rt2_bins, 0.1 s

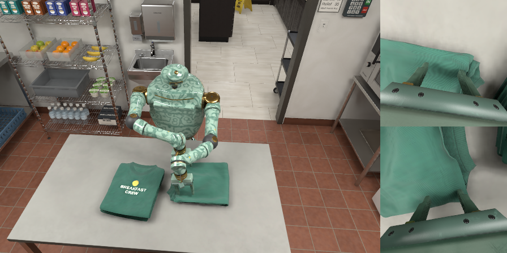R 486 127 50, 0 18 -98, 1 -98 -18, 65. L 680 166 49, 14 19 -97, 3 -98 -19, 72. Base. Camera 1528 336 1297, -74 -12 -66, -16 99 0

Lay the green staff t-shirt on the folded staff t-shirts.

0 129 123 128 128 128 128 105 128 123 128 128 128 128 88 128 128 128
